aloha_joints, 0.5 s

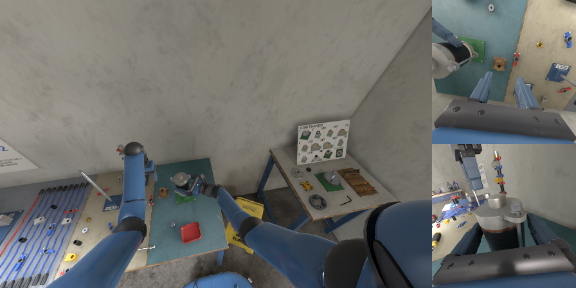R joints -15 23 41 108 -48 58, 617 91 158, 49 87 -9, 87 -49 0, 94. L joints 3 33 76 0 -109 -3, 619 246 232, 0 0 -100, 0 100 0, 50. Torso joints 790. Base. Camera 111 -15 939, 70 -13 -70, -19 -98 0
[0.057, 0.572, 1.325, 0.003, -1.898, -0.054, 0.53, -0.259, 0.396, 0.711, 1.886, -0.844, 1.021, 1.00, 0.790, 0.000, 0.000, 0.000]

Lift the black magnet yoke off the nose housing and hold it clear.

[0.057, 0.571, 1.328, 0.003, -1.900, -0.053, 0.53, -0.260, 0.387, 0.735, 1.876, -0.837, 1.038, 0.69, 0.790, 0.000, 0.000, 0.000]
